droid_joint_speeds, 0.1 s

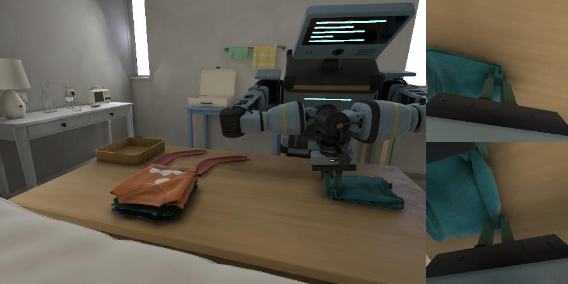R joints 108 19 -84 121 69 -92 102, 393 -2 19, 11 13 -99, -4 -99 -13, 15. L joints 119 6 -92 80 86 -95 -108, 517 -1 20, -5 14 -99, -4 -99 -14, 14. Torso joints 300. Base. Camera 1243 -148 354, -92 -29 -27, -30 96 0

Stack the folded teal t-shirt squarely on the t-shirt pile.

[0.01, -0.03, 0.00, -0.02, 0.00, -0.01, 0.01, 0.90, -0.01, 0.05, 0.00, 0.04, -0.01, 0.01, -0.01, 0.90, 0.000, 0.000, 0.000, 0.00]
